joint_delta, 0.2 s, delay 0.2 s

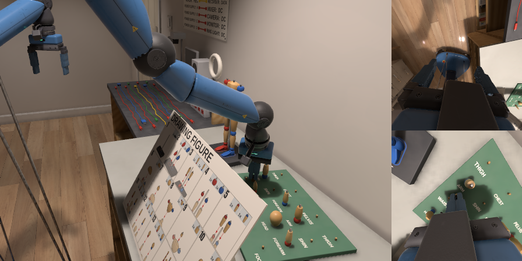R joints 75 27 39 14 -59 -64, 257 -691 820, 24 -8 -97, -30 -95 1, 5. L joints -25 23 93 0 -115 25, 512 13 1061, 0 0 -100, 0 -100 0, 94. Torso joints 840. Base. Camera -553 -503 1325, 91 0 -41, 1 -100 3

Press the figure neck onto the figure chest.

R500448680486376533496 B500500500
